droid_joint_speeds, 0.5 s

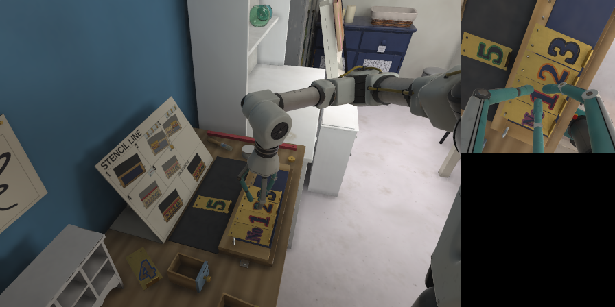R joints 52 59 -61 117 -116 93 54, 430 -234 84, 10 -5 -99, -99 3 -10, 17, tips 0 -15 200, 13 7 200, -13 7 200. Torso joints 412. Base. Camera 257 343 716, 32 -73 -60, -92 -39 -2

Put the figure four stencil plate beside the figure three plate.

[0.25, -0.75, -0.17, -0.56, -0.17, 0.28, 0.43, 0.90, 0.000, 0.000, 0.000, 0.000, 0.000, 0.000, 0.000, 0.000, 0.000, -0.002, 0.000, 0.000, 0.000]
